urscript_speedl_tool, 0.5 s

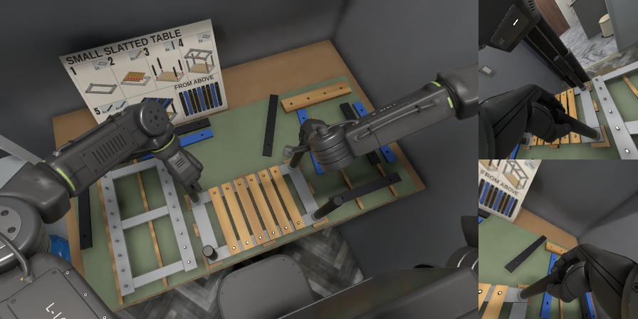R 182 648 318, -1 100 0, 11 0 99, 17, tips 12 22 104, 20 51 105, 5 53 105, -9 35 47, -18 35 43. L -116 648 203, 1 100 0, -71 1 70, 17, tips 14 -23 104, 20 -52 105, 5 -53 105, -8 -35 47, -18 -35 43. Base. Camera 847, 2 92 38, 100 -2 0

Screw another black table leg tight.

speedl(in_tool([-0.001, 0.000, -0.001, 0.00, 0.00, 0.00]), a=5) # right
rq_move(247) # right
set_thumb([0.000, 0.000, 0.000]) # right
set_index([0.000, 0.000, 0.000]) # right
set_middle([0.000, 0.000, 0.000]) # right
set_ring([0.000, 0.000, 0.000]) # right
set_little([0.000, 0.000, 0.000]) # right
speedl(in_tool([-0.001, 0.001, 0.000, 0.00, 0.00, 0.01]), a=5) # left
rq_move(246) # left
set_thumb([0.000, 0.000, 0.000]) # left
set_index([0.000, 0.000, 0.000]) # left
set_middle([0.000, 0.000, 0.000]) # left
set_ring([0.000, 0.000, 0.000]) # left
set_little([0.000, 0.000, 0.000]) # left
set_base([0.000, 0.000, 0.000])
